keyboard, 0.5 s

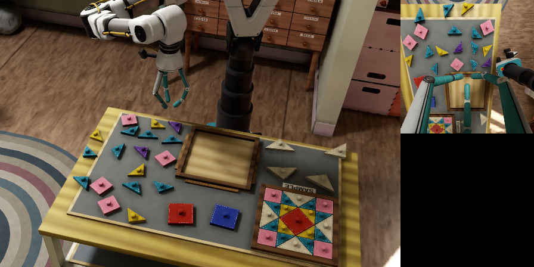R -52 955 1135, 0 100 0, 68 0 73, 22, tips 0 -17 199, 15 9 200, -15 9 200. Base. Camera 1992, 3 69 72, 100 -5 0

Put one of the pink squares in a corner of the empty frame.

> f45
